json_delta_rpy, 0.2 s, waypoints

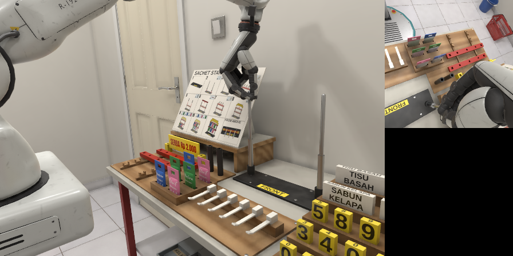R 751 77 270, 23 -36 -91, -49 76 -42, 0, tips 21 61 175, 33 68 175, 8 69 173, -14 57 87, -30 56 78. Base. Camera 89 -514 376, 57 79 -22, 80 -60 -7

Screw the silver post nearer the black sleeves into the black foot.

{"arm": {"position": {"x": -2.3, "y": 3.8, "z": 0.6}, "rotation": {"roll": 0.2, "pitch": 0.0, "yaw": -19.8}, "thumb": {"thumb_x": 3.9, "thumb_y": 26.7, "thumb_z": -12.0}, "index": {"index_x": -2.1, "index_y": -7.0, "index_z": -3.2}, "middle": {"middle_x": -0.3, "middle_y": -5.3, "middle_z": -2.8}, "ring": {"ring_x": 0.0, "ring_y": 1.1, "ring_z": -3.9}, "little": {"little_x": 0.0, "little_y": 1.0, "little_z": -2.9}}, "base": {"forward": -0.1, "left": 0.1, "turn_left": 0.0}}
